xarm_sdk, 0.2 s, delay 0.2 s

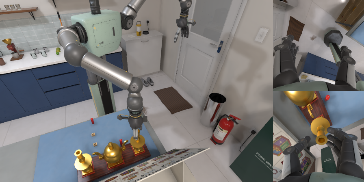R 654 -265 232, 0 0 -100, -64 77 0, 48, tips 0 -33 145, 23 32 146, 0 33 147, -23 31 147. L 456 472 517, 0 0 -100, 0 -100 0, 126, tips 0 76 145, 23 -74 147, 0 -74 147, -23 -74 147. Base. Camera 990 -592 906, -55 55 -63, 73 68 -3
right.set_servo_cartesian([654.3, -265.4, 231.7, -179.7, 0.0, -140.3])
right.set_gripper_position(321)
right.move_thumb(0.0, -32.5, 145.0)
right.move_index(23.0, 31.9, 146.1)
right.move_middle(0.0, 32.8, 146.9)
right.move_ring(-23.0, 30.5, 146.7)
left.set_servo_cartesian([455.5, 472.0, 516.6, 179.9, 0.1, 0.0])
left.set_gripper_position(850)
left.move_thumb(0.0, 75.7, 144.9)
left.move_index(23.0, -74.1, 146.5)
left.move_middle(0.0, -74.1, 146.5)
left.move_ring(-23.0, -74.1, 146.5)
base.move(0.0, 0.0, 0.0)

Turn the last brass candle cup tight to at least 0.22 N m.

right.set_servo_cartesian([655.7, -261.8, 232.4, -179.8, -0.2, -92.4])
right.set_gripper_position(315)
right.move_thumb(0.0, -32.7, 144.9)
right.move_index(23.0, 31.6, 146.1)
right.move_middle(0.0, 31.1, 146.9)
right.move_ring(-23.0, 31.1, 146.2)
left.set_servo_cartesian([455.4, 472.1, 516.7, 180.0, 0.1, 0.0])
